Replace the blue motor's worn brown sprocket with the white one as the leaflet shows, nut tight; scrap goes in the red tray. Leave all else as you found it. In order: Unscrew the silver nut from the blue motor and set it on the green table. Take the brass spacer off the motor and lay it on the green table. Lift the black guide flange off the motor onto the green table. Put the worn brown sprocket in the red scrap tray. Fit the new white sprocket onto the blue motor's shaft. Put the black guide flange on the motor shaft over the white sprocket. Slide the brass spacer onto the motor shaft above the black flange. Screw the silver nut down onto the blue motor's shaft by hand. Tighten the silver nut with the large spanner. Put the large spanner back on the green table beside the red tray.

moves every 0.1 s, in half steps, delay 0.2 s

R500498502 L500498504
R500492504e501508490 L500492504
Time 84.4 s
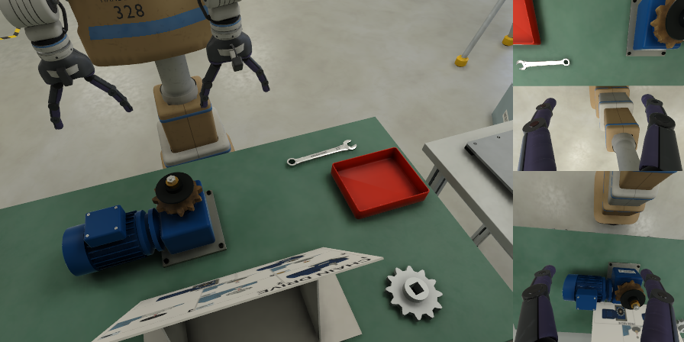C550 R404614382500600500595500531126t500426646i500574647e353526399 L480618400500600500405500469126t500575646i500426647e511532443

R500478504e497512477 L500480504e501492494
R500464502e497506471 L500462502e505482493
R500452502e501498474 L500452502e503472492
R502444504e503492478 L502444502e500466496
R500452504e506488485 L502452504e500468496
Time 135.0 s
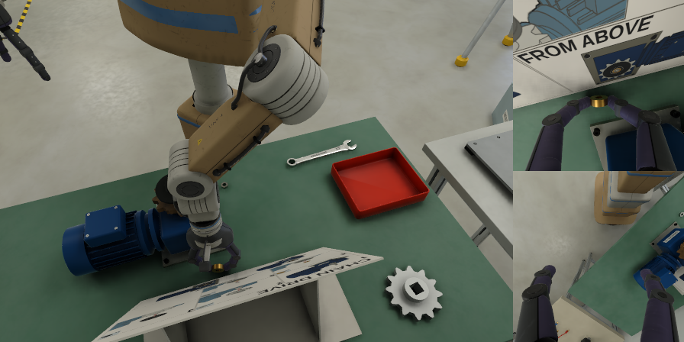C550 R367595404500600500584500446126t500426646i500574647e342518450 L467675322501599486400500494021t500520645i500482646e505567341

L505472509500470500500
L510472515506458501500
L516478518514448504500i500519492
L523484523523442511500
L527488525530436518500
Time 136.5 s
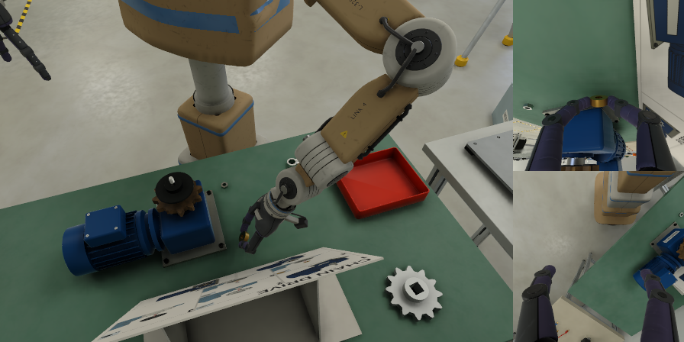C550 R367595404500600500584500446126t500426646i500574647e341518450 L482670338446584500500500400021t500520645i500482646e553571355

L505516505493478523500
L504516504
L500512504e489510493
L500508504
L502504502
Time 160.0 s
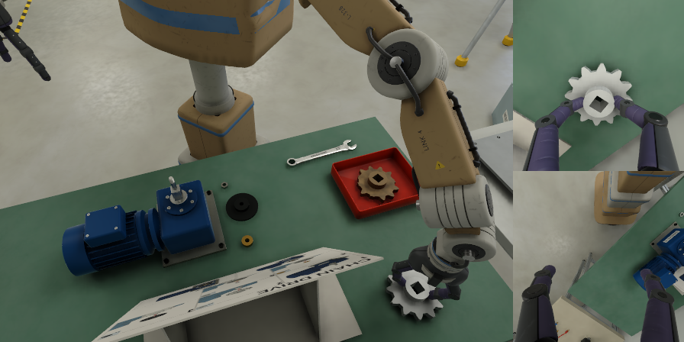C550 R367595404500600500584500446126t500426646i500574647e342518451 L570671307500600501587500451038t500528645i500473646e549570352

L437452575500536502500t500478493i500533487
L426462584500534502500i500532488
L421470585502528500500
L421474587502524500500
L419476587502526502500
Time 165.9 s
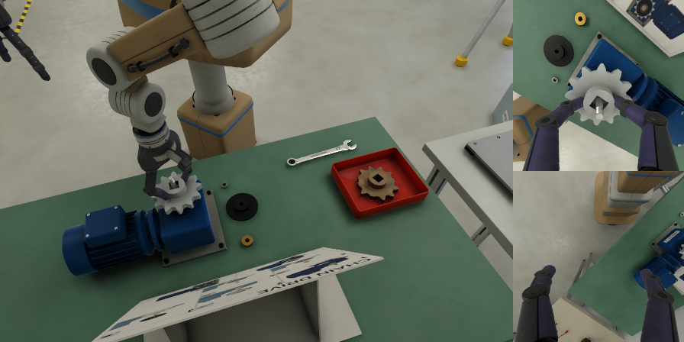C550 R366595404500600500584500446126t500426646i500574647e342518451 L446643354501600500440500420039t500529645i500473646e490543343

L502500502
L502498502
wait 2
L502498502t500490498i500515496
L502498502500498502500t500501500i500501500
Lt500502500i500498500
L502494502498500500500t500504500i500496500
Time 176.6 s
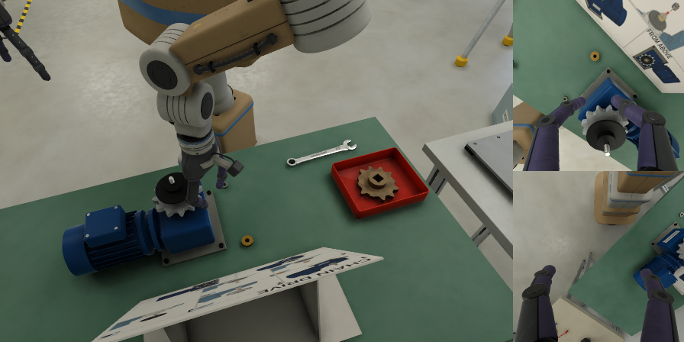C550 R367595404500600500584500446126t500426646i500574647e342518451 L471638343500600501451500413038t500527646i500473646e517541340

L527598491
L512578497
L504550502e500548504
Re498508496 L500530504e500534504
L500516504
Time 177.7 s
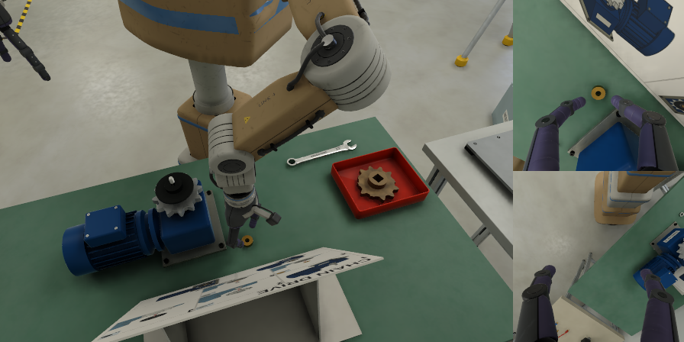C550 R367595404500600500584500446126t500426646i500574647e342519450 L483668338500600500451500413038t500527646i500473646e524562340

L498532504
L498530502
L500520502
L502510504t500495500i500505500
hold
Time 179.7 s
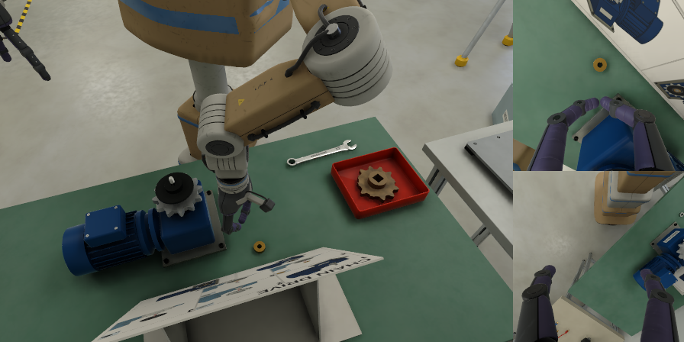C550 R367595404500600500584500446126t500426646i500574647e342519450 L479659343499600500451499413005t500513644i500491643e524558340

hold
L502498502
Lt500501501i500499501
Lt500511504i500489504
Lt500526505i500471505
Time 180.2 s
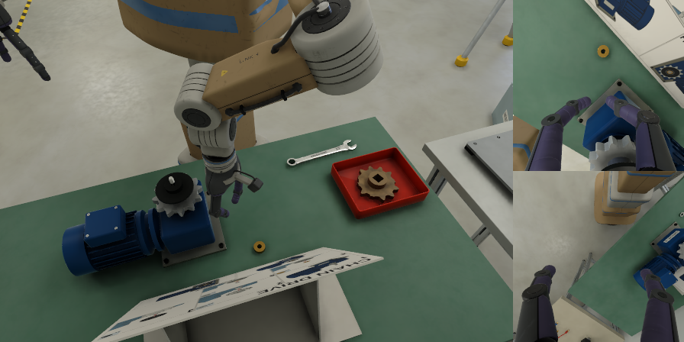C550 R367595404500600500584500446126t500426646i500574647e341518450 L475652347500600500451500413022t500519646i500481646e520554339

Lt500542502i500455501
Lt500544497i500455497
Lt500532495i500469495
Lt500516496
hold
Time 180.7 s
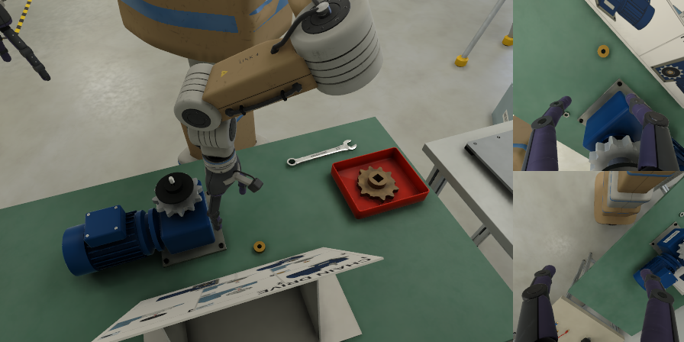C550 R367595404500600500584500446126t500426646i500574647e341518450 L475652347500600500451500413101t500559650i500441651e520554339

hold
L511500495500506500500t500492500i500508500
L522508486498514500500t500488500i500511500
L540528472498518500500t500488500i500511500
L553548462500518500500t500491499i500510499
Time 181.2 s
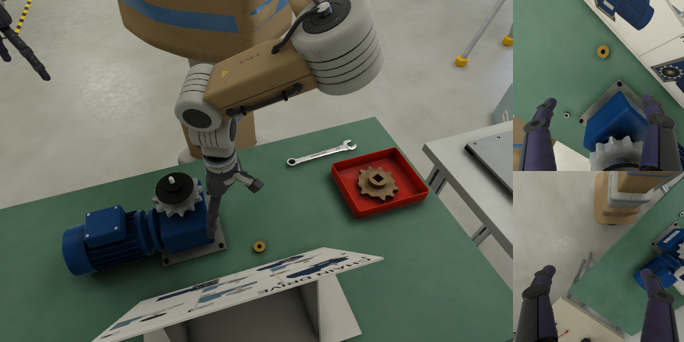C550 R367595404500600500584500446126t500426646i500574647e341518450 L477653345500600500448500414123t500571647i500431647e522554340

L555560464500520500500t500493499i500510499
L544560471500520502500i500510499
L526548483498516502500t500495500i500511500
L511532493498512500500t500493500i500512497
L502518500t500492500i500513493
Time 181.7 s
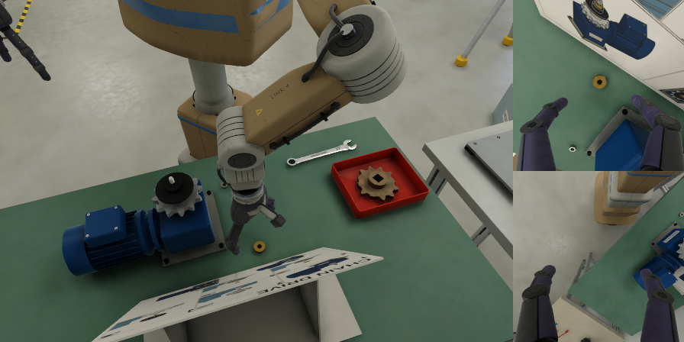C550 R367595404500600500584500446126t500426646i500574647e341518450 L488666337500600501435501424095t500557646i500446646e529560341

L500510504498504500500t500492500i500513488
L500504504t500492499i500513487
Lt500492496i500511490
Lt500492493i500504495
L500496502t500492490i500502498
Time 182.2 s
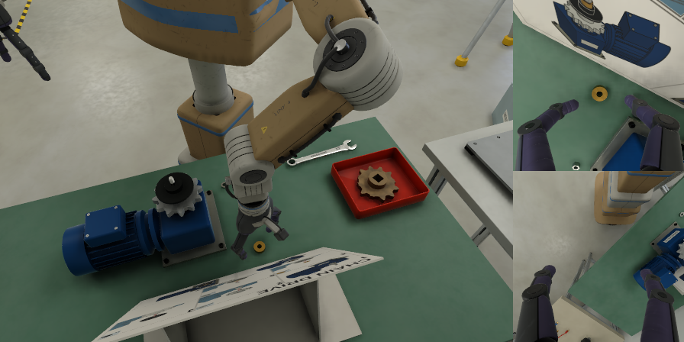C550 R367595404500600500584500446126t500426646i500574647e341518450 L490672335500600500430500429065t500547646i500465636e528564342

Lt500488488i500503500
Lt500490491i500503500
Lt500492495
Lt500499503i500509497
Lt500506503i500501500
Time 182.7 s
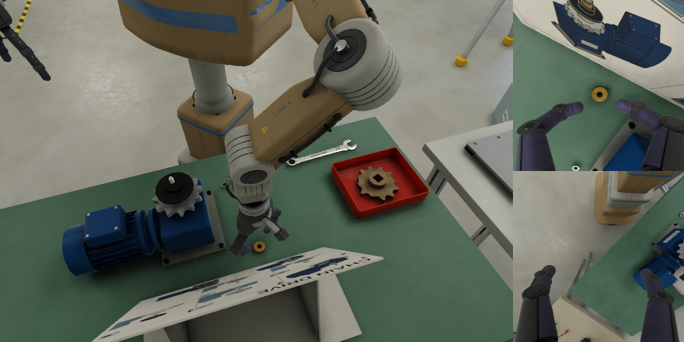C550 R367595404500600500584500446126t500426646i500574647e341518450 L490672335500600500430500429042t500531632i500472631e528564342

Lt500501499i500499500
hold
L500504502t500496497
L502516498502500500500
L502526498t500497499
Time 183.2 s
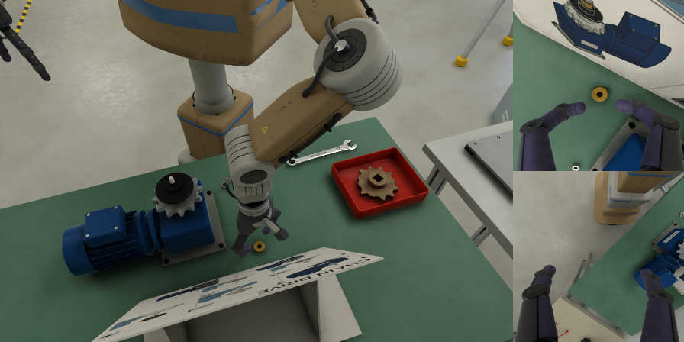C550 R367595404500600500584500446126t500426646i500574647e341518450 L490672335500600500430500429039t500531631i500474630e529564342

L500530498
L500528500
L500516502
L500506502t500496500i500505500
hold
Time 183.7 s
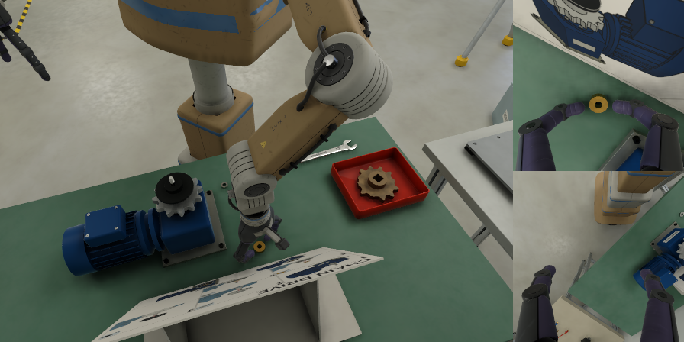C550 R367595404500600500584500446126t500426646i500574647e341518450 L490680334500600501430501429037t500527630i500474630e526569342

L500498504
Lt500497500i500505500
hold
Lt500503500i500501500
Lt500501500i500503499
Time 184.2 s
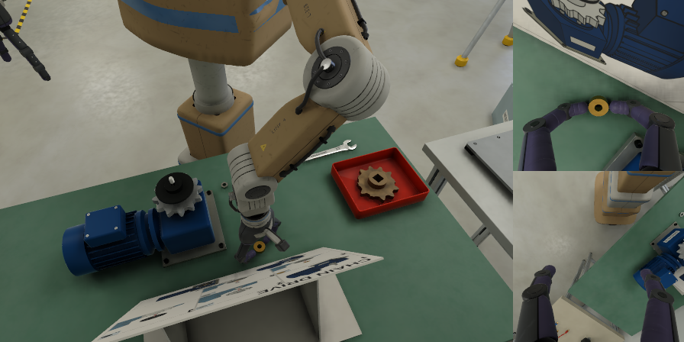C550 R367595404500600500584500446126t500426646i500574647e341518450 L490681334500600501430500429028t500523630i500479630e526569342

Lt500498499i500505498
L500494502t500496499i500506498
L500490502t500496499i500506498
L500484502t500496499
L500480502
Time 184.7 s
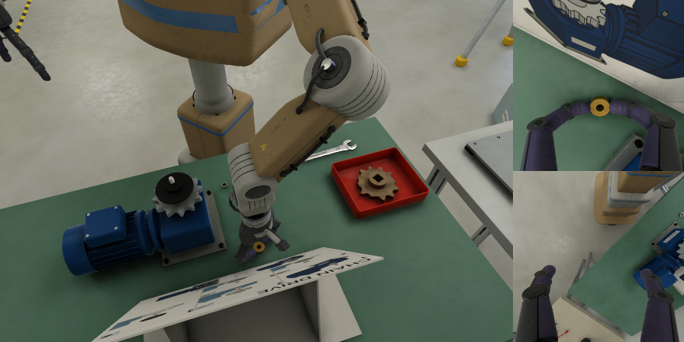C550 R367595404500600500584500446126t500426646i500574647e341518450 L490680334500600501430501429023t500522629i500482629e526569342

L500482502t500496499
L500488502t500496499i500506499
Li500506498
hold
hold
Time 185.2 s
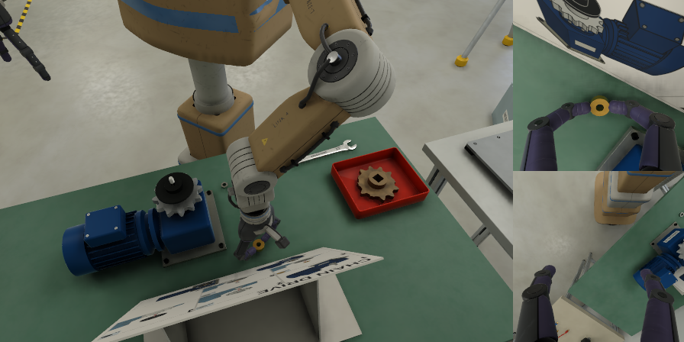C550 R367595404500600500584500446126t500426646i500574647e341518450 L490677334500600501430500429022t500522630i500483630e527567342

L498482504500498500500
L489462505498496500500
L471440505498492500500
L451422504500490500500
L433416504502492500500
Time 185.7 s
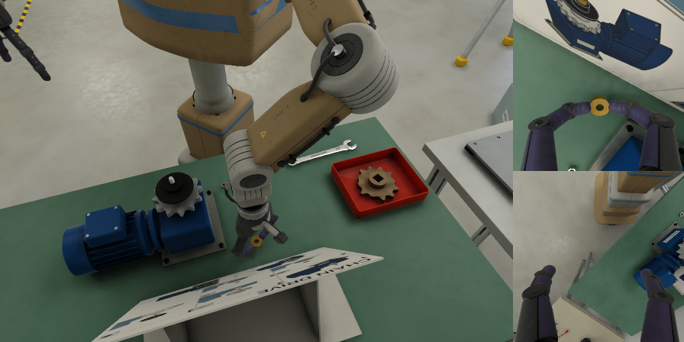C550 R367595404500600500584500446126t500426646i500574647e341518450 L488672335500600500432500427022t500522630i500483630e528565342

L421418505500492500500
L416420512500490498500
L419420521500490498500
L426422531500490500500e436454498
L429422542502490500500e431440504
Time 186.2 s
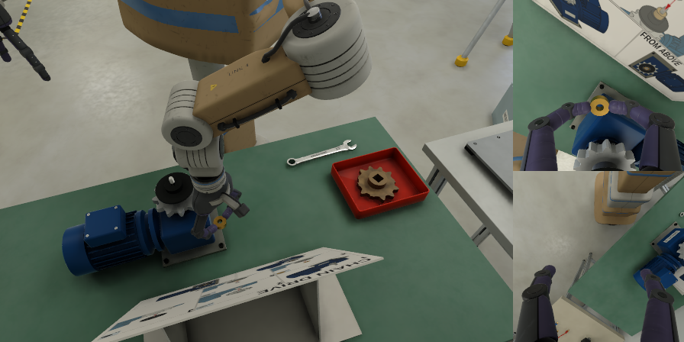C550 R367595404500600500584500446126t500426646i500574647e342518450 L469651336500600499439499421022t500522630i500483630e517555339

L436424551502490500500e432434510
L439426559500490500500e436436515
L447450554500492500500e442462515
L458474545502492498500e446478516
L474498529502492500500e462486512
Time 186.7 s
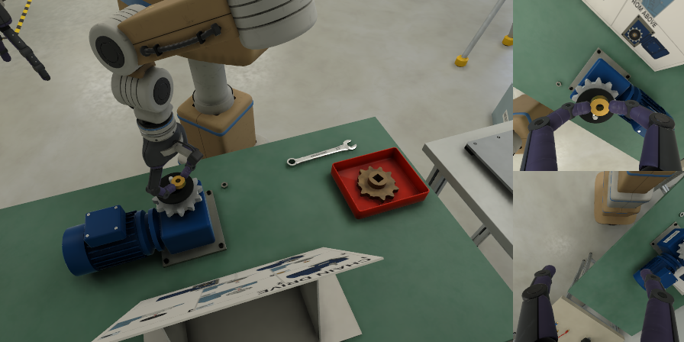C550 R367595404500600500584500446126t500426646i500574647e342518450 L451631349499600499446499416022t500522630i500483630e500539341

R502498502 L488518513502494500500e477504505
L499518506
L502512502
L504504502500500502500
hold
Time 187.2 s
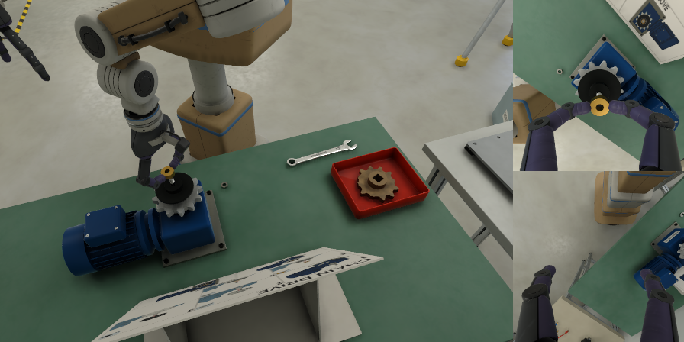C550 R366596404500600500584500446126t500426646i500574647e341519450 L445633354500600500451500413022t500522630i500483630e492537343

L502498502
hold
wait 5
L504498502
L504502502
L504504502498500498500
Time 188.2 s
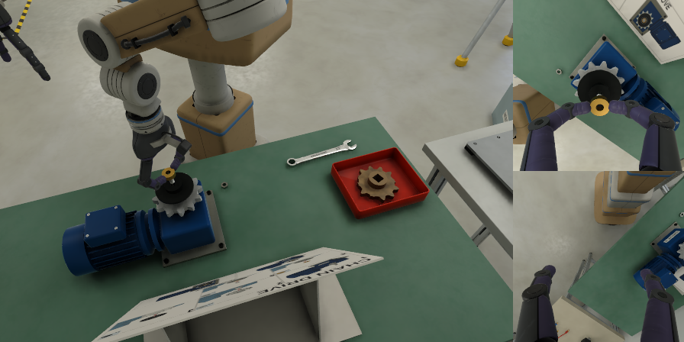C550 R366596404500600500584500446126t500426646i500574647e341518450 L446633354500600500451500413022t500522630i500483630e492538343

L502506502
L502508502500500500500
L502508502
L502506502
L502506502
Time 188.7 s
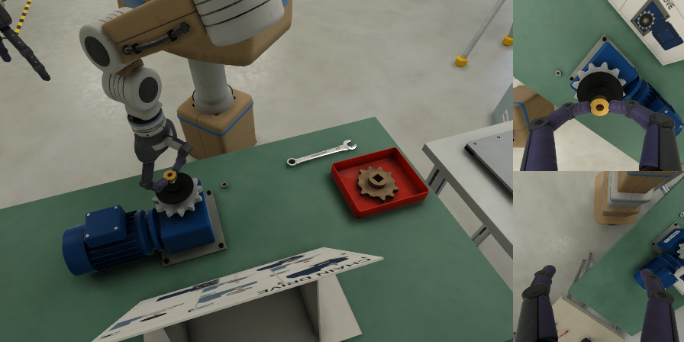C550 R366596404500600500584500446126t500426646i500574647e341518450 L446636354500600500451500413022t500522630i500483630e491539343

hold
hold
hold
L502506502
L502516502
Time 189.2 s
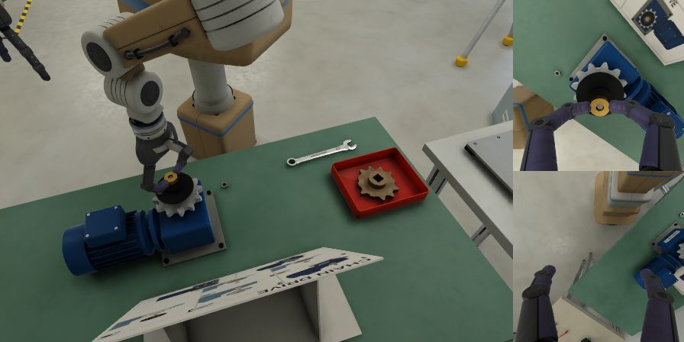C550 R366596404500600500584500446126t500426646i500574647e341518450 L446637354500600500451500413022t500522630i500483630e491540343

L502516502
L502512502
hold
hold
hold
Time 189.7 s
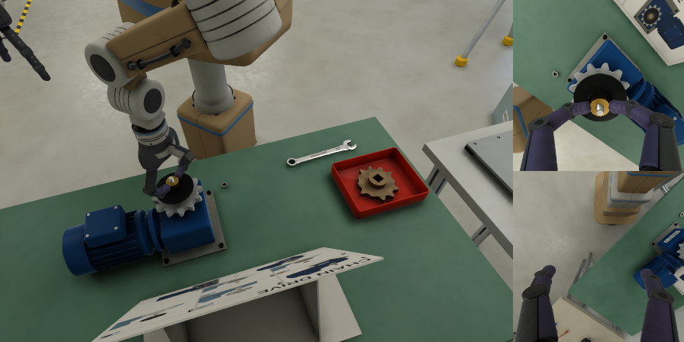C550 R366596404500600500584500446126t500426646i500574647e341518450 L446641354500600500451500413022t500521630i500483630e490543343

L502498502500498500500i500505499
Lt500499500i500502500
Lt500501500i500499500
L502494502t500503500i500497500
L502480502t500506500i500495499
L504460502500498500500t500501500i500497500
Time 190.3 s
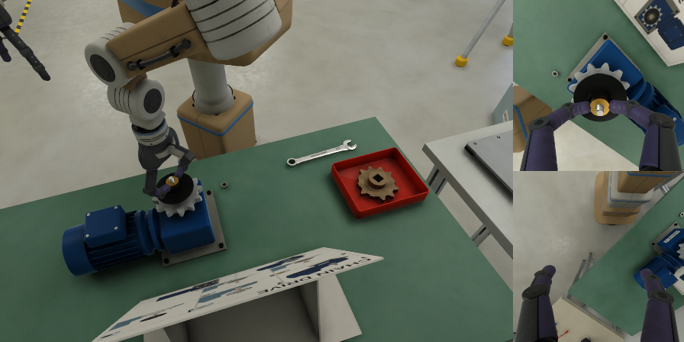C550 R366596404500600500584500446126t500426646i500574647e341518450 L446641354500600500451500413023t500522630i500482631e490543343

L507438507500484500500t500498500
L511426513500466500500
L521454527500456500500
L532492540500452500500t500499500e512498497
L542536551500452498500e505524493
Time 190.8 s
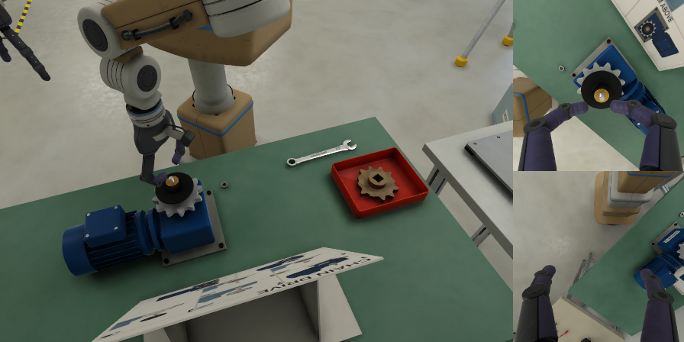C550 R366596404500600500584500446126t500426646i500574647e341518450 L447629355500600500463500407028t500523630i500478631e494536343

L548568558500456500500e499552490
L548584556502466500500e499568490
L546588554502472500500
L546592554500472500500
L540590551500470500500
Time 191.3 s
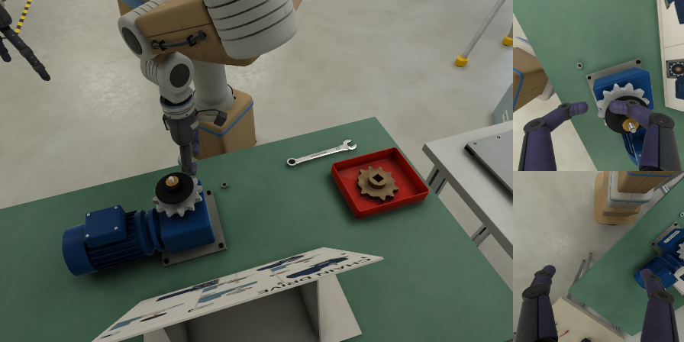C550 R366596404500600500584500446126t500426646i500574647e341519450 L458640368500600500503500400027t500522630i500478631e495544341

L537588545500470500500
L532580536500468502500
L521560525500472502500
L512540514500478500500
L505522507500486500500
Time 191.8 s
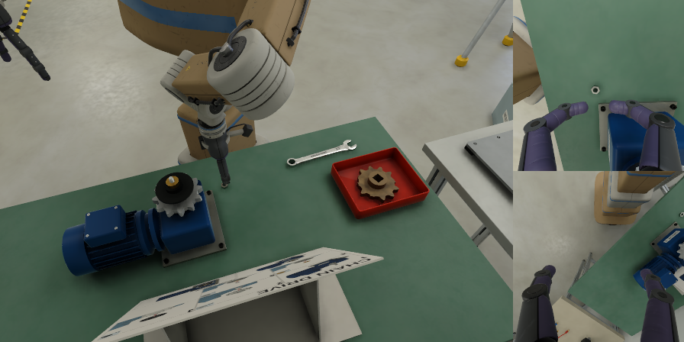C550 R366595404500600500584500446126t500426646i500574647e342519450 L468665380500600500532500405027t500522630i500478631e494568343

L502512504500490502500
hold
L502500502498498500500
hold
L500498502500500500500
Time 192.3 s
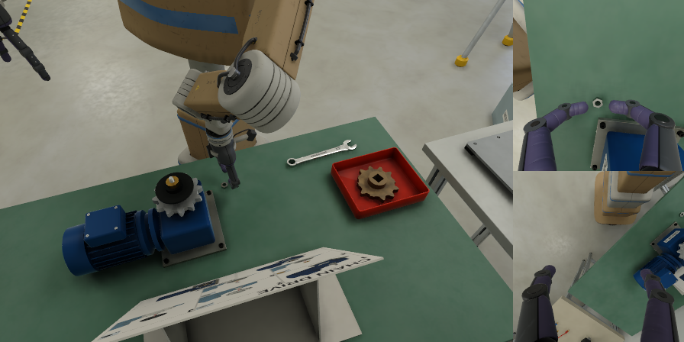C550 R366595404500600500584500446126t500426646i500574647e342519450 L470672382500600500544500410027t500522630i500478631e496574344

hold
hold
L492510497500492500500
L482524496500484502500e495510505
L484530496500484502500
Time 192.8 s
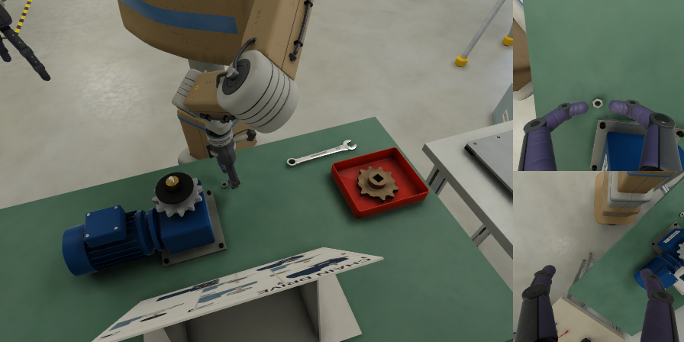C550 R366596404500600500584500446126t500426646i500574647e342519450 L470672382500600500544500410027t500522630i500478631e495574344

L488532497500488500500
L494524499
L500512502t500495500i500505500
hold
Li500505500
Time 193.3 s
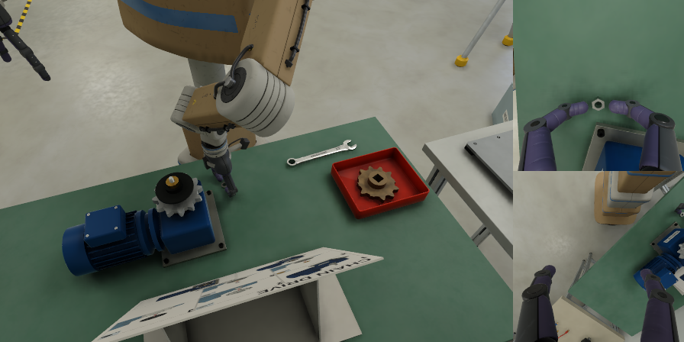C550 R366596404500600500584500446126t500426646i500574647e341518450 L466680380500600500554500416027t500522630i500478631e494579346

Lt500497500i500505500
hold
Lt500498500
Lt500501499i500502499
Lt500499498i500505497
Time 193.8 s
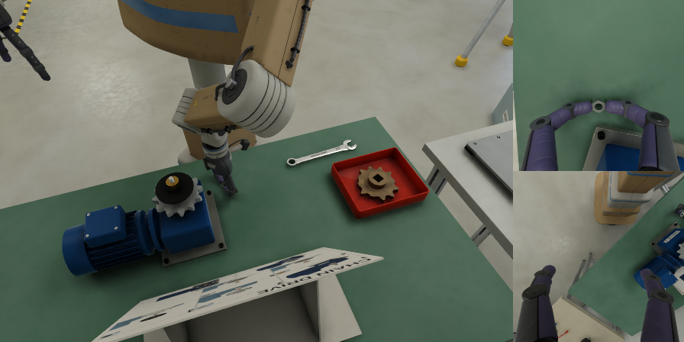C550 R366596404500600500584500446126t500426646i500574647e341518450 L466681381500600500554500416015t500517630i500485631e495579346

hold
L500492502t500496499i500506498
L500484502500498500500
L502474502500492500500
L502460502500482500500
L500434500500468500500t500496498
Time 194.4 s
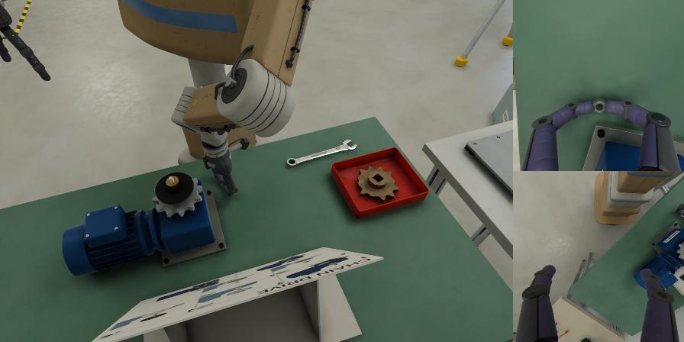C550 R366596404500600500584500446126t500426646i500574647e341518450 L466679381500600500554500416013t500516629i500487630e494579346

L498408500500454500500
L495394495500444500500e492424483
L491388489500436498500t500497499e484396486
L488390482500428498500e491390491
Re500502498 L481396476502420498500t500498499i500504498e508400497
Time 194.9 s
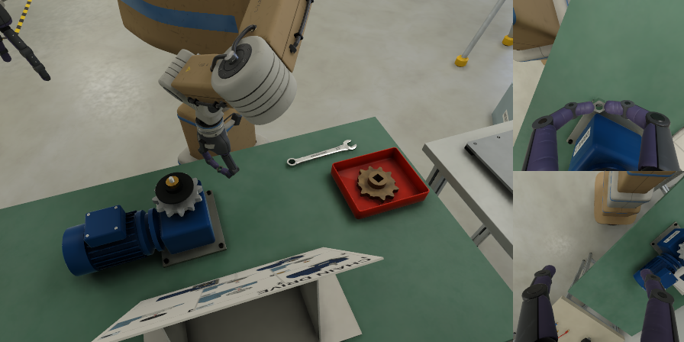C550 R366596404500600500584500446126t500426646i500574647e341518450 L465660380499600500580501440013t500516629i500487630e494566342

L472404462502410498500e516400502
L463418451500406498500i500503499e513412508
L453436438500412500500t500498499e511444507
L446454429500420500500e504474504
L448478431500424500500e487496505
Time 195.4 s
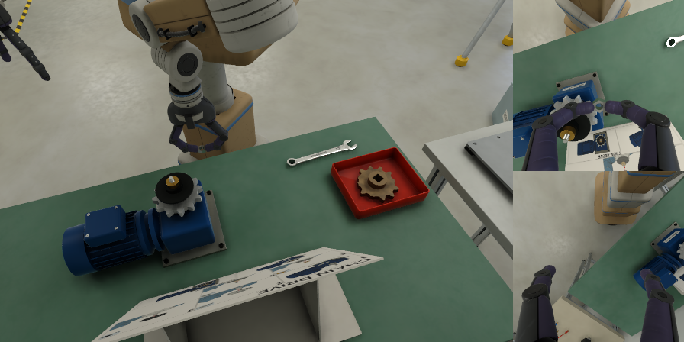C550 R367596404500600500584500446126t500426646i500574647e341519450 L459633371500600500599500513013t500516630i500487630e495538342

L453498440500428500500e477510503
L470514462500442500500i500503499e482520500
L490524485498460502500e490526497
L500522498498478502500e494522497
L502512502e496510500
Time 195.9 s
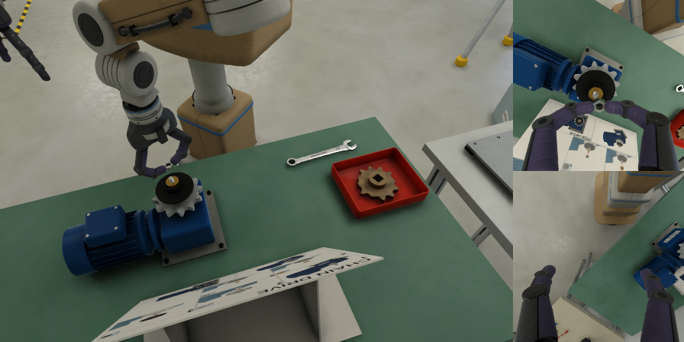C550 R366596404500600500584500446126t500426646i500574647e341519450 L446629354500600501568499573013t500516630i500486631e493537343

Lt500499500
Li500502499
L502498502
hold
Lt500498499
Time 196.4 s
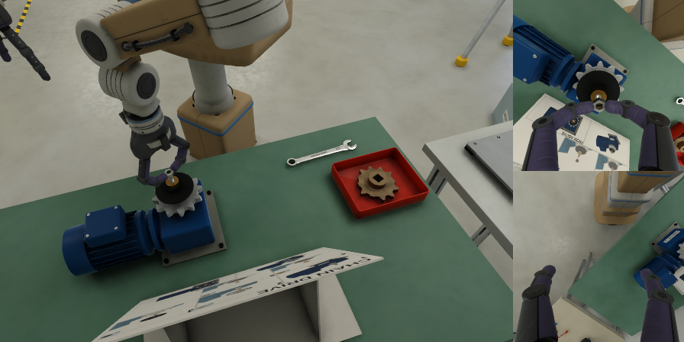C550 R366595404500600500584500446126t500426646i500574647e341519450 L446633354500600500561500580014t500517630i500486631e493540342

hold
L502498502
L502500500
L502502500
L502506502
